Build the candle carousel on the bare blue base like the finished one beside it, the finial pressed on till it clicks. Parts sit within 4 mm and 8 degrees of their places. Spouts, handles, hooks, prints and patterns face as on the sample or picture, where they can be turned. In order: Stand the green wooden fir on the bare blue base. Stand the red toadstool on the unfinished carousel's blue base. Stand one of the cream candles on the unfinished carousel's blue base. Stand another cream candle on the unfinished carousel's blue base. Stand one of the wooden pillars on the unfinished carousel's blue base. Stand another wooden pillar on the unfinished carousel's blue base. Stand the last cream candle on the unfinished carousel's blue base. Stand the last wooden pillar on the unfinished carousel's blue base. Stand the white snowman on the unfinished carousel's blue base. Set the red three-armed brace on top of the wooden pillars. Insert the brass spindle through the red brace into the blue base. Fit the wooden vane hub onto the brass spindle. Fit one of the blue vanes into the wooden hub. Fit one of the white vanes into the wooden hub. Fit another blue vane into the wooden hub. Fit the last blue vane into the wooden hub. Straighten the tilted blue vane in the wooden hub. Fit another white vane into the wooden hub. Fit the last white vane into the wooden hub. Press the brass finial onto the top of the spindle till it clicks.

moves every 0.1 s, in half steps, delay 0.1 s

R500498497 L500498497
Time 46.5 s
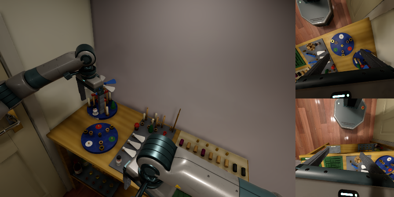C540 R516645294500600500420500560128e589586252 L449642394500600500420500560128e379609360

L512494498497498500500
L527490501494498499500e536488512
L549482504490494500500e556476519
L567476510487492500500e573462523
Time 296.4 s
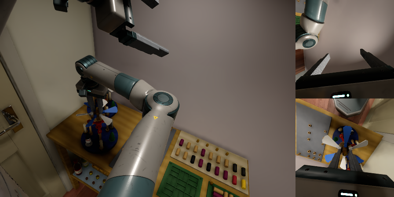C540 R455649393503599511403501522048e520584334 L513531354569544558476439575128e411510378

hold
hold
R500490497
R500474497
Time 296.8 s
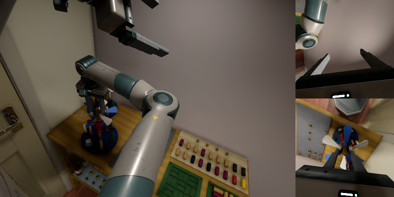C540 R455649393503599511403501522050e520584334 L513531354569544558476439575128e411510378

R500450497
R500424497504500499500
R498408491509500498500
R498406481516500497500
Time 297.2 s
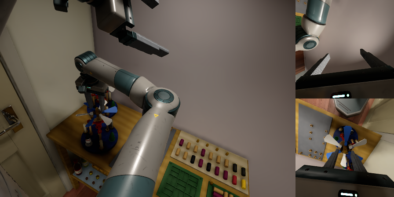C540 R455643393503599511403501522050e520580334 L513531355569544558476439575128e411510378

R493422459520500496500
R488444435525500496500
R484466413528500493500
R480480395531500493500
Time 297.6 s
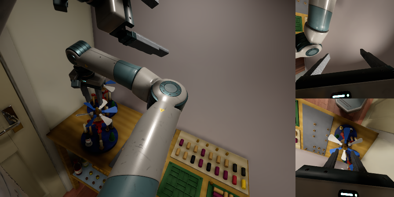C540 R454630388505598521403500522050e523571332 L513531354569544558476439575128e411510378

R479490391531500493500e523480487
R480494395529500495500e509484492
R484496413522500495500e499492498
R487498433515500496500e496492501
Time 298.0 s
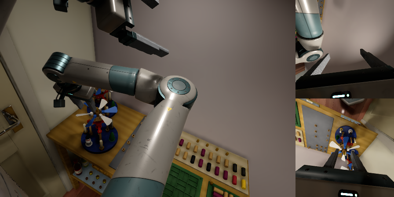C540 R450628372509592538403500522050e527567330 L513531354569544558476439575128e411510378

R492498455
R494500474503500500500
hold
R499498493
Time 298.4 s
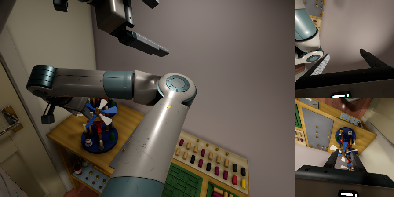C540 R449628364510589544403500522050e526565330 L513531354569544558476439575128e411510378

hold
hold
hold
hold
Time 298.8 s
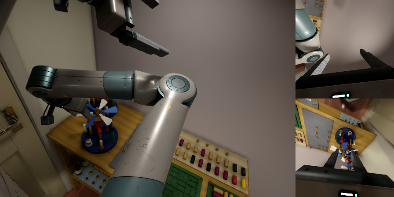C540 R449628364510589544403500522050e526565330 L513531354569544558476439575128e411510378

hold
hold
hold
hold
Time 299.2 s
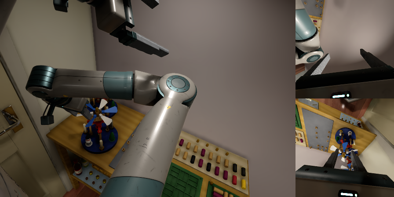C540 R449628364510589544403500522050e526565330 L513531354569544558476439575128e411510378

done
